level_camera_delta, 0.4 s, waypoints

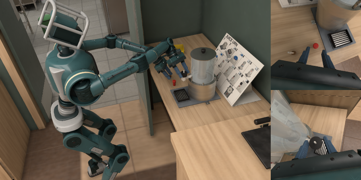R 192 893 1220, 42 76 -50, -77 0 -64, 51. L 117 998 1358, 53 83 -17, -30 0 -95, 40. Base. Camera 1080, -7 63 78, 99 12 0

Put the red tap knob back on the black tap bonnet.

R500501502500480500500 B500500500
